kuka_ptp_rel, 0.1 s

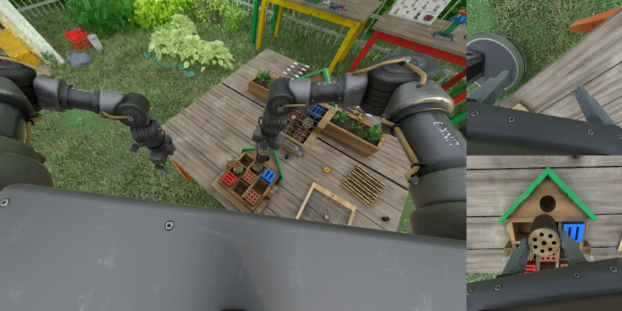R joints 87 10 -110 97 -70 -5 18, 476 -82 185, 0 0 -100, -36 -93 0, 51. L joints 88 48 -123 121 -60 -17 72, 391 325 160, 0 0 -100, 100 7 0, 110. Torso joints 839. Base. Camera 115 8 777, 48 6 -88, 12 -99 0

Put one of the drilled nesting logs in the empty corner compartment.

R: PTP_REL {A1 -0.78, A2 -2.71, A3 -0.32, A4 -2.64, A5 0.32, A6 -0.26, A7 0.76}
R: GRIP(40.8)
